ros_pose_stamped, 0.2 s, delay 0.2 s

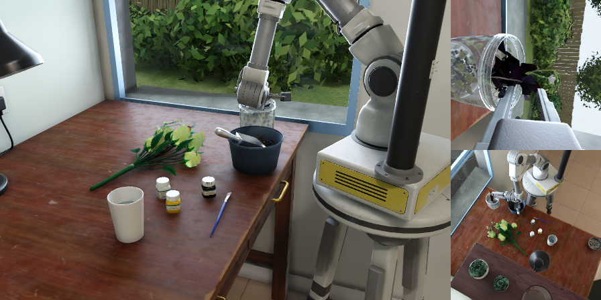R 455 -86 144, 49 -81 -33, 9 -33 94, 31. Camera -382 910 567, 65 -64 -42, -70 -71 -1
pose: {position: {x: 0.4549, y: -0.0861, z: 0.1437}, orientation: {x: 0.794, y: 0.181, z: 0.183, w: 0.550}}
gripper: {position: 0.0309}

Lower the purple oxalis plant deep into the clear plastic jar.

pose: {position: {x: 0.4311, y: -0.0447, z: 0.1916}, orientation: {x: 0.794, y: 0.181, z: 0.183, w: 0.550}}
gripper: {position: 0.0709}
